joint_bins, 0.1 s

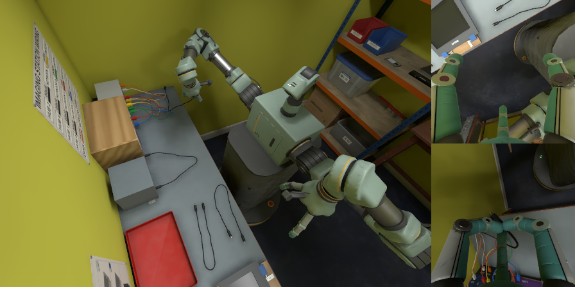R joints 143 62 -123 125 -121 153 132, 275 -381 990, -32 -29 -90, 69 59 -43, 1, tips 0 -8 130, 8 2 133, -9 2 133. L joints 154 63 -103 114 -114 161 -101, 270 334 1126, 0 0 -100, 0 -100 0, 142, tips 0 82 147, 71 -41 147, -71 -41 147. Torso joints 221. Base. Camera 629 329 1714, -34 -45 -82, -86 49 9

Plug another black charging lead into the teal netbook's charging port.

130 119 134 128 135 124 119 0 128 128 128 128 128 128 128 128 128 128 128 128 128 128 128 128 255 128 128 128 128 128 128 128 128 128 128 128 128 128
